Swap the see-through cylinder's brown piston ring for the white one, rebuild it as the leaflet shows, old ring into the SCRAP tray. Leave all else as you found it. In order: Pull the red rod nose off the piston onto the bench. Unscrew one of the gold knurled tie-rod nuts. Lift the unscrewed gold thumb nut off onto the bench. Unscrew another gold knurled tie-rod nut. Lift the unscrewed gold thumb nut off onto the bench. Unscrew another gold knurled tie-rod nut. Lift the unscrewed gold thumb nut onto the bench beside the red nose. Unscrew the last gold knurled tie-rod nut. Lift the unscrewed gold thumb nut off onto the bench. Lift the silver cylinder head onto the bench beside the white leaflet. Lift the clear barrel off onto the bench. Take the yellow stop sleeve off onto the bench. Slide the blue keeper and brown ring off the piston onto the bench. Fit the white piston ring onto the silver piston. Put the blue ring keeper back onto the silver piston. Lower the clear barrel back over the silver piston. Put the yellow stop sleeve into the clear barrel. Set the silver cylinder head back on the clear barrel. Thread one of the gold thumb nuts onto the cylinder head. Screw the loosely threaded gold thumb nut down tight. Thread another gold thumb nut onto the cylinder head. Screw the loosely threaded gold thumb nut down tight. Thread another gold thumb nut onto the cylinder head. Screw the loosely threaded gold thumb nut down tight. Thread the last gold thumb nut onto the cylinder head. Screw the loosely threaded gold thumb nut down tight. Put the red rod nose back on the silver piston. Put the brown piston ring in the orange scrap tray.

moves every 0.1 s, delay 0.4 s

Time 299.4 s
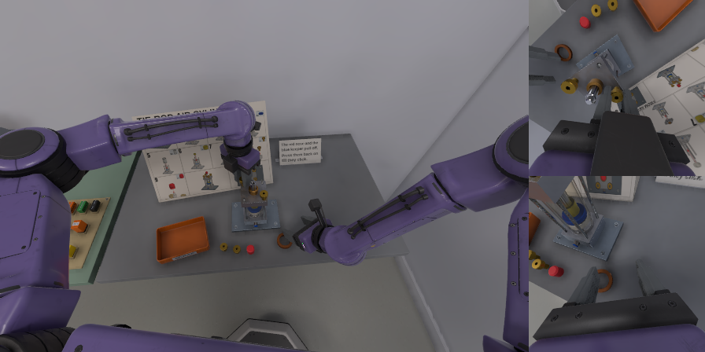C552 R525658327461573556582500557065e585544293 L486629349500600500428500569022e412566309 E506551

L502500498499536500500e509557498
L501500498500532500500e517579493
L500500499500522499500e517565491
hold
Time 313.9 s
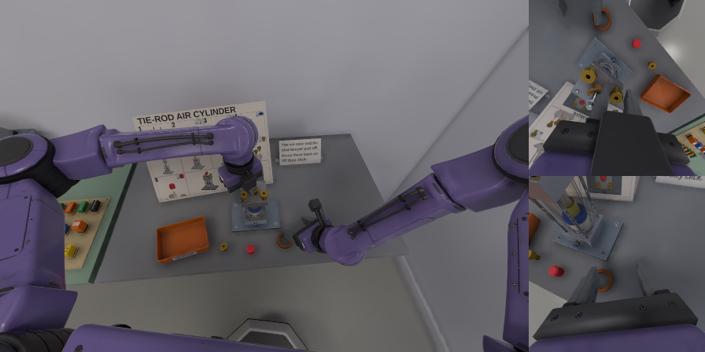C552 R525658327461573556582500557065e586544293 L488629335500600500426500433030e408567308 E506551

L500499500500431500500
L500500500500432500500e504482497
L500499500500432500500
L500500500500432500500e507481497
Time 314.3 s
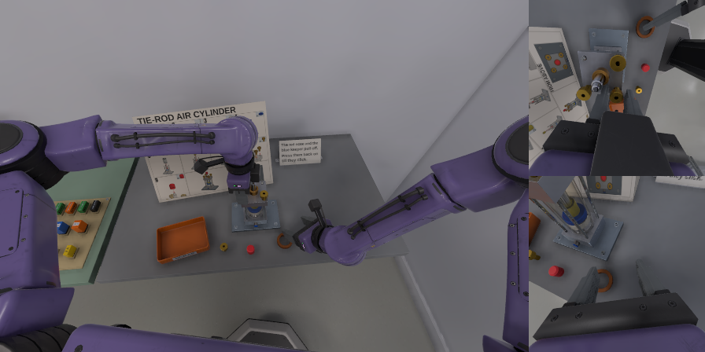C552 R525659327461573556582500557065e586544293 L488629335500600500506500400030e410560307 E506551

L500499500500431500500
L501500500500431500500e509480496
L500499500500432500500
L500500499500432500500e511479494
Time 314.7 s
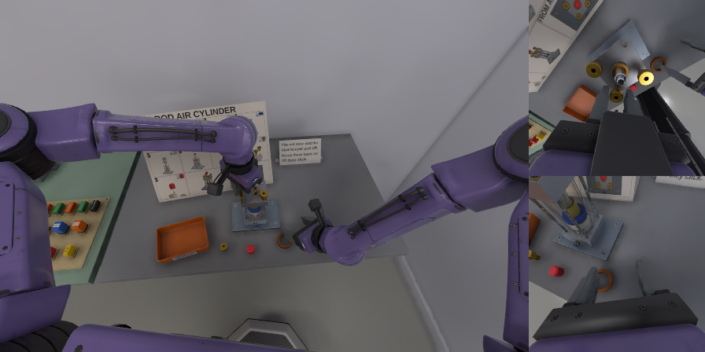C552 R525658327461573556582500557065e586544293 L487628335500600500581500442030e412552306 E506551

L500499500500432500500
L500500500500431500500e514478493
L500499500500431500500
L500500499500436500500e531463484
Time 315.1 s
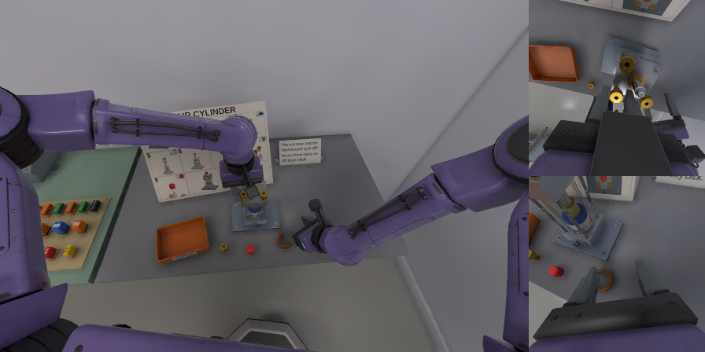C552 R525658327461573556582500557065e585544293 L488628335500600500596500527030e415544305 E506551

L500500500500457500500
L500499501501480500470
hold
Le502497498
